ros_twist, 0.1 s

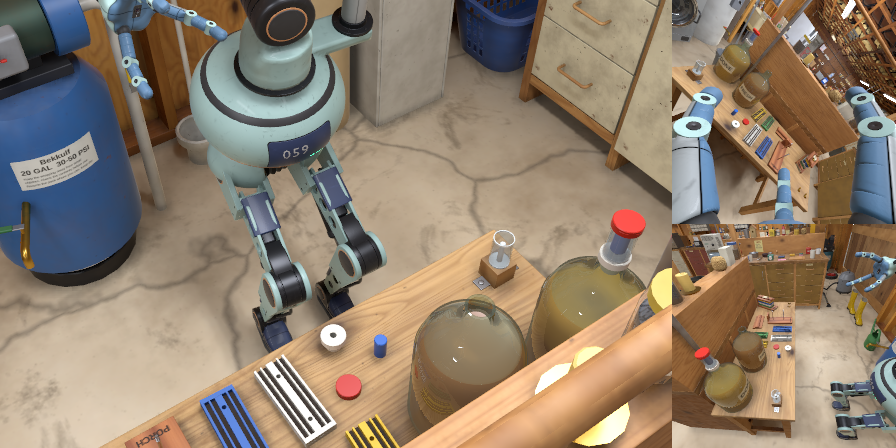R 200 -263 435, 95 27 -18, 31 -90 29, 142, tips 0 -82 147, 71 41 147, -71 41 147. Base. Camera 1125 -500 1094, -58 31 -75, 48 88 -1

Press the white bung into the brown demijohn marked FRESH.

twist: {linear: {x: -0.001, y: 0.002, z: 0.000}, angular: {x: 0.01, y: 0.00, z: 0.00}}
gripper: {position: 0.142}
thumb: {thumb_x: 0.000, thumb_y: 0.000, thumb_z: 0.000}
index: {index_x: 0.000, index_y: 0.000, index_z: 0.000}
middle: {middle_x: 0.000, middle_y: 0.000, middle_z: 0.000}
cmd_vel: {linear: {x: 0.000, y: 0.000}, angular: {z: 0.00}}
